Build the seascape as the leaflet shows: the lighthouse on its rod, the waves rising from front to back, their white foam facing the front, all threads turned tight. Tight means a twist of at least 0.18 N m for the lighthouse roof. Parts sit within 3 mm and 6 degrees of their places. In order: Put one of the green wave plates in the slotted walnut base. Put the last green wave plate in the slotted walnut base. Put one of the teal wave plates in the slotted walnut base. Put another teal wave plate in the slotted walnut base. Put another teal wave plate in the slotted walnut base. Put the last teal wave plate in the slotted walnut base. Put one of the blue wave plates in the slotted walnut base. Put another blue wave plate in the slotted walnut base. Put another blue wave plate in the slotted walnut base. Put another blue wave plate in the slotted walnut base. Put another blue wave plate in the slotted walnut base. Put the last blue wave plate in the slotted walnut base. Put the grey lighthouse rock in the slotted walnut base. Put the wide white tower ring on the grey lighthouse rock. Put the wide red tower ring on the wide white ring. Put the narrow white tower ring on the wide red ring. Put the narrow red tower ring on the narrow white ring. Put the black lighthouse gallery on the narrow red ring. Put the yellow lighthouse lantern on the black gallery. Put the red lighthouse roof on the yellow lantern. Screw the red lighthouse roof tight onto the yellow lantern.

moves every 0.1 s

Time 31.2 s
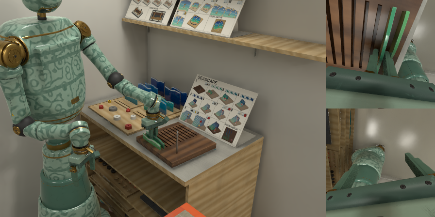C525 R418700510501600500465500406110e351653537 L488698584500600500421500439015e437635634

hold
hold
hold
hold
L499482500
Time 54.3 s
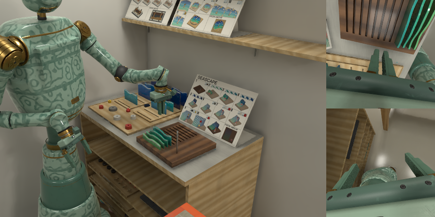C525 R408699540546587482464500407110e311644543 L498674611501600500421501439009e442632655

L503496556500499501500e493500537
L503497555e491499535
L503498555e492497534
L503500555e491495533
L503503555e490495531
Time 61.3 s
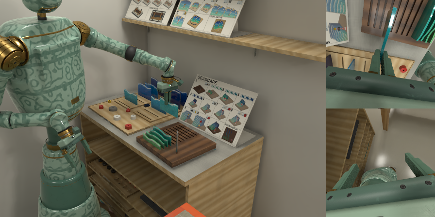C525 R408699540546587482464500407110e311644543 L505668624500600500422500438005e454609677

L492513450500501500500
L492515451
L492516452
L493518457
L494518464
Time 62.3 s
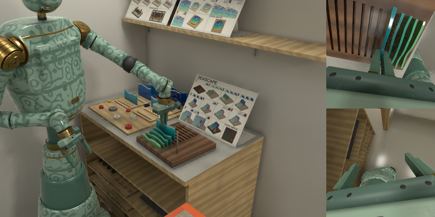C525 R408699540546587482464500407110e311644543 L501683594500600500421500438005e456616648

hold
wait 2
L499501500499501499500
L499503499497501498500
L499505499497500498500
L499505500498500498500
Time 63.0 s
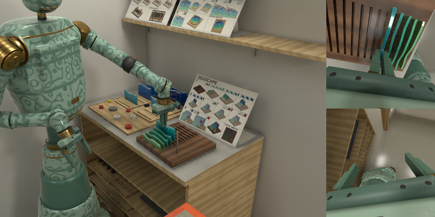C525 R408699540546587482464500407110e311644543 L501684593502600497421500439005e455617650

L500505500
L500505500499500499500
L499505500
L499504501
L499504501
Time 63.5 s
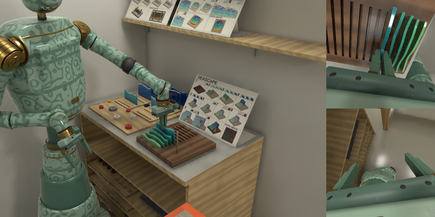C525 R408699540546587482464500407110e311644543 L501687593503600496421500439005e454619651

L499504502
L499505501
L500505500501500501500
L500504499502500503500
L501503499502500503500
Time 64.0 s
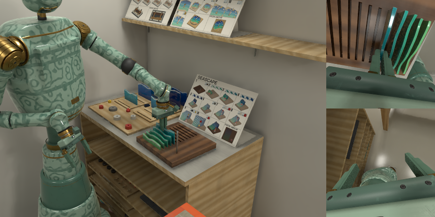C525 R408699540546587482464500407110e311644543 L501690594501600497421499439005e454619648

L502503500500500504500
L502502500499500504500
L501501500499500503500
hold
hold
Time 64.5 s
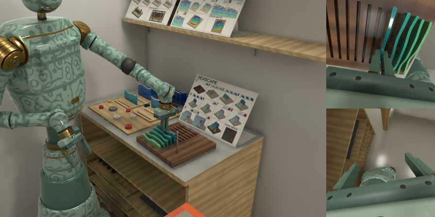C525 R408699540546587482464500407110e311644543 L501690594496600497421494439005e454618645

hold
L500501500500500500510
L500501500500500500505
hold
hold
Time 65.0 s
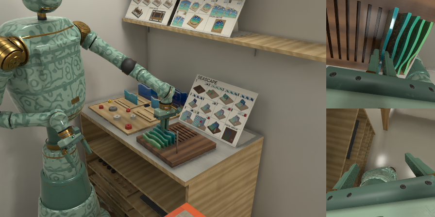C525 R408699540546587482464500407110e311644543 L501691594496600497421494439010e454618645

hold
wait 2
L499498500502500497500
L498494499504500495500
L498484499503500496500
L498475501
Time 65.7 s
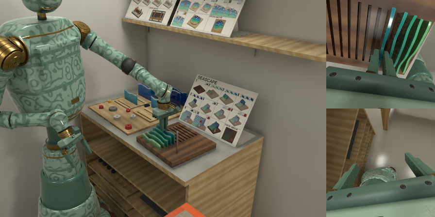C525 R408699540546587482464500407110e311644543 L501688593500600500421501439010e454618646

L496476508
L493482516
L489487526
L485488534
L481489542
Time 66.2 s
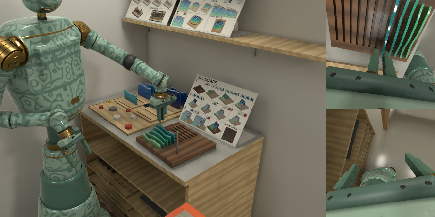C525 R408699540546587482464500407110e311644543 L496678603501600500421501439010e454616662

L479490548
L478492550500499501500
L477493550
L477494550
L478495550
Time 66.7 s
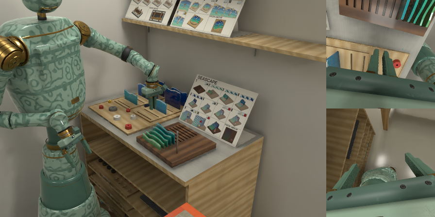C525 R408699540546587482464500407110e311644543 L485673629501600500421501439010e446611689

L478497551
L477499551
L477502550500499501500
L478504550
L479504550
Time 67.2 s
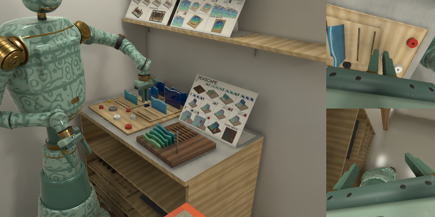C525 R408699540547587482464500407110e311644543 L473673655501600500422501438010e432597711

L479503550
L478503551
L478502551
L479502550500499500500
L479502550
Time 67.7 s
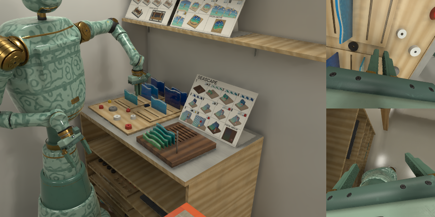C525 R408699540547587482464500407110e311644543 L462675679501600500422501438010e421574721

L479502550
L479502550
L479503550500499501500
L479504549
L481506546
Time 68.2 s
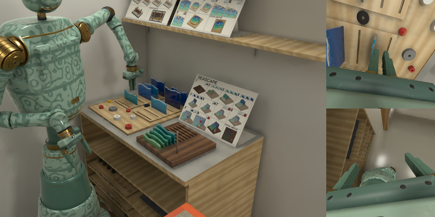C525 R408699540547587482464500407110e311644543 L451676706500600500422500437010e415559722

L483507541
L487508532
L491509522
L495506511
hold
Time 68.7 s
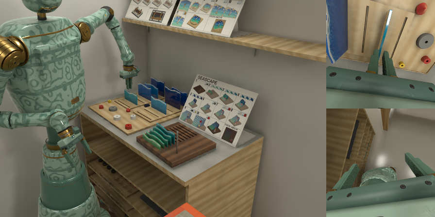C525 R408699540546587482464500407110e311644543 L443680724500600500422500437010e414559722

hold
hold
hold
L500510499500500500512
L500519499
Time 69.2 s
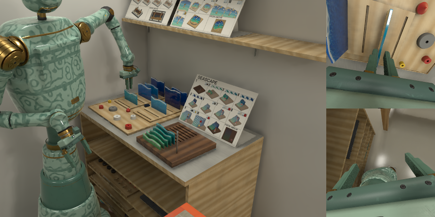C525 R408699540547587482464500407110e311644543 L443682723500600500422500437022e415561722

L500524499
L500524499
L500521499
L500516500
L500508500
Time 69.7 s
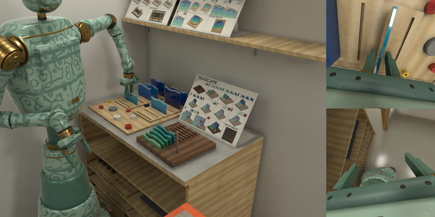C525 R408699540546587482464500407110e311644543 L443693723500600500422500437022e417571722

L500502500
hold
hold
L500500500500500500478
hold
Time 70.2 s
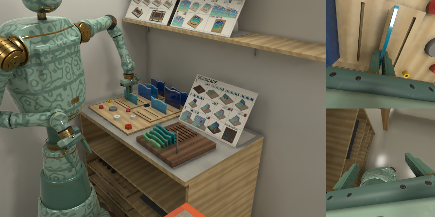C525 R408699540546587482464500407110e311644543 L443694723500600500422500437005e417572722

hold
hold
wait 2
L500493500
L500486499
L502480494
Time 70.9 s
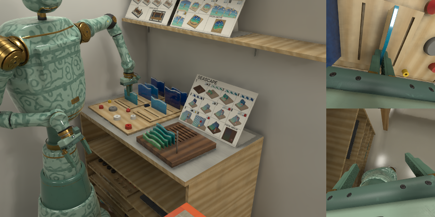C525 R408699540546587482464500407110e311644543 L443692723500600500422500437005e417569722

L506477486
L511476476
L515477466
L518479458500501500500e499497500
L520480455e499503501
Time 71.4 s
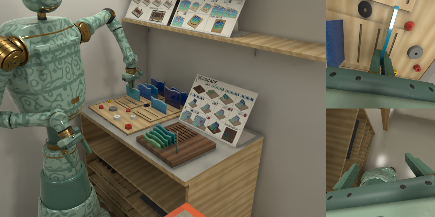C525 R408699540546587482464500407110e311644543 L450680709500600500422500437005e416562722

L522482452
L522483452
L523485451
L524486451
L524488451
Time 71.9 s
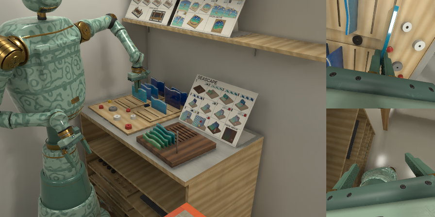C525 R408699540546587482464500407110e311644543 L462671684500600501422500438005e420572721

L524490451
L525493451500501500500
L526495451
L526498451
L526501451
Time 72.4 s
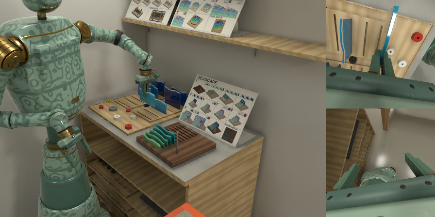C525 R408699540546587482464500407110e311644543 L475668660500600500422500438005e432595712

L524504451500501499500
L524505451
L524507451
L523508451
L522508450
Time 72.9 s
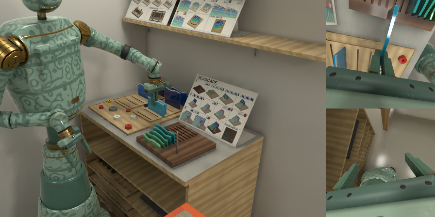C525 R408699540546587482464500407110e311644543 L489671632500600500421500438005e446611689

L522509450
L522511451
L521513452
L520514456
L518515461500501499500
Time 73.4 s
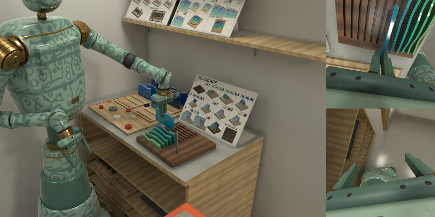C525 R408699540546587482464500407110e311644543 L501677606499600500421500438005e455616660

L513516471
L508516482
L504510492
L502504499
hold
